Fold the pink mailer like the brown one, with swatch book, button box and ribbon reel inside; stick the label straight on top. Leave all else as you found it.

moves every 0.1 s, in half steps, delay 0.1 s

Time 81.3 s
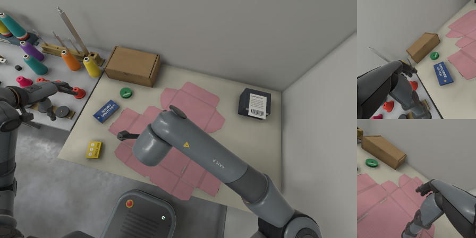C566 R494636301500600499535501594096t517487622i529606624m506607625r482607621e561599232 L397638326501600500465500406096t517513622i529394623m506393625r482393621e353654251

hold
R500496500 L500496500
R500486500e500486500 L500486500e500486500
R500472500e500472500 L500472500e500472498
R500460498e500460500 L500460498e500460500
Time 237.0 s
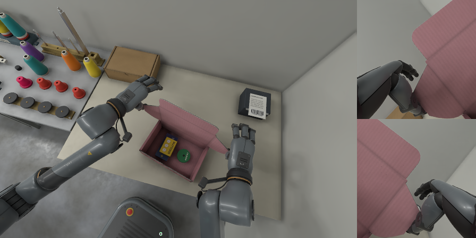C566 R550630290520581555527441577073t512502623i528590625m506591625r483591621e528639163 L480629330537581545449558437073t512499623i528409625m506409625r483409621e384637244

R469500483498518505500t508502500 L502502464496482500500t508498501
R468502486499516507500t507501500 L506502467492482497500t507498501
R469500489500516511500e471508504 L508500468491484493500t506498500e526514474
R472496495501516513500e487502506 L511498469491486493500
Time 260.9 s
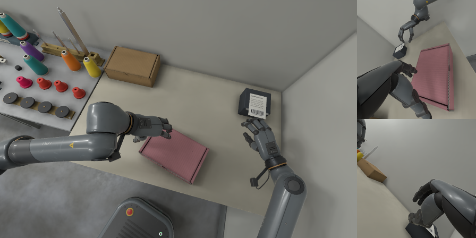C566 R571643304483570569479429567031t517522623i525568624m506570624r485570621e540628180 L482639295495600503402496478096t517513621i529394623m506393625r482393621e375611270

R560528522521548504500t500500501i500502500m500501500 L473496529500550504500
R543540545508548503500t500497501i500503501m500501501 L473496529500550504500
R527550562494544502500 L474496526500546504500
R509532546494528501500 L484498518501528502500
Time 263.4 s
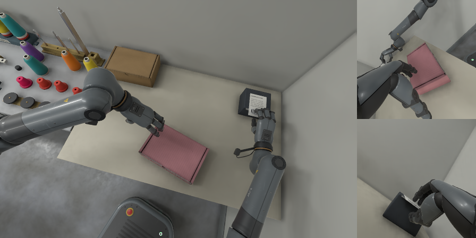C566 R591655324520562576516421560029t517524624i526570625m506570625r485570621e533621200 L473638304494600508406492533096t517513621i529394623m506393625r482393621e375603275

hold
hold
hold
hold
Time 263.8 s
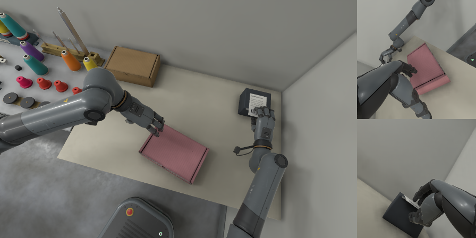C566 R591655325520562576516421560029t517524624i526570625m506570625r485570621e533618203 L473638304494600508406492533096t517513621i529394623m506393625r482393621e375603275

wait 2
Rt500502500i500498500m500498500r500499500
Rt500506500i499494500m500494500r500495500
hold
Rt500505500i499494500m500494500r500495500
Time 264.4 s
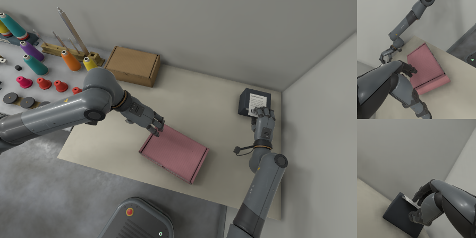C566 R591655325520562576516421560023t517527624i525566625m506566625r486567621e533618203 L473638304494600508406492533096t517513621i529394623m506393625r482393621e375603275

Rt500505500i499494500m500494500r500495500
Rt500505500i499494500m500494500r500495500
Rt500505500m500499500r500495500
Rt500505500i500500499m500500499r500495500
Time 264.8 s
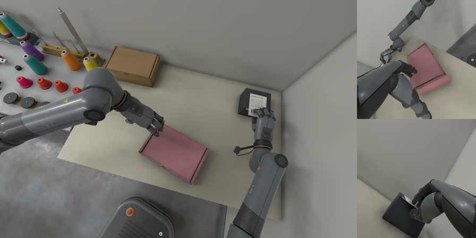C566 R591654325520561576516421559011t517533624i525560625m506561626r486561621e533618203 L473638304494600508406492533096t517513621i529394623m506393625r482393621e375603275

Rt500505500r500495500 L500500500
Rt500505499r500495500
Rt500505500r500499500
Rt500506498i500497499m500498499r500498499
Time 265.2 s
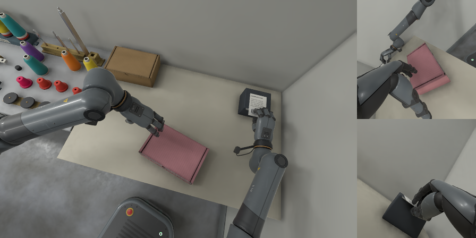C566 R591654325520561576515421559007t517538624i525561624m506562625r486558622e533618203 L473638304494600508406492533096t517513621i529394623m506393625r482393621e375603275

Rt500507498i500496499r500497499
Rm500496499
Ri500496499
hold
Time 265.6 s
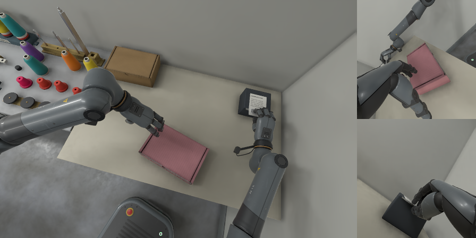C566 R591654325520561576515421559004t517541623i525560624m506561625r486558622e533619203 L473638304494600508406492533096t517513621i529394623m506393625r482393621e375603275

hold
Ri500496499r500496499
Rt501506498m500497499
Rt501507498i500495499
Rt501508497m500496498r500496498
R501504497t501508497i500494498r500495498
